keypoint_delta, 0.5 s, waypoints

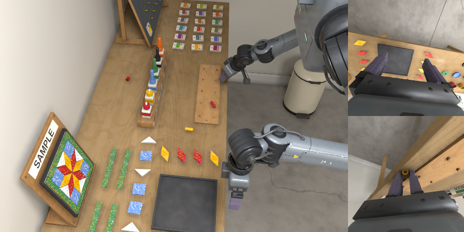R 236 1099 1233, -29 90 34, -76 0 -65, 22. L 177 910 536, 0 100 0, -11 0 -99, 94. Base. Camera 1119, 0 74 67, 100 0 0

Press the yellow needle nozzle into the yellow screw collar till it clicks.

R499487500484500486517500514 L500500500 B500500500
